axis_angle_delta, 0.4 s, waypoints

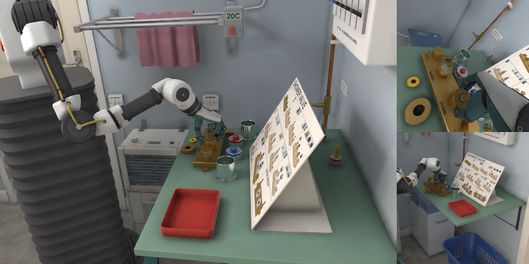R 461 -343 64, 0 -1 -100, 100 3 0, 43, tips 15 17 124, 23 75 125, 5 76 125, -9 41 57, -21 40 52. Base. Camera 28 -1309 592, 34 84 -43, 91 -41 -7

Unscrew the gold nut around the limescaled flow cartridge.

position: 0.0 0.0 0.0; rotation: 0.01 0.00 1.00 48.1; gripper: 2.9; thumb: 0.1 2.1 -0.4; index: -0.1 -1.0 -0.2; middle: 0.1 -0.9 -0.2; ring: -0.1 0.1 -0.1; little: 0.0 0.2 -0.2
base: 0.0 0.0 0.0
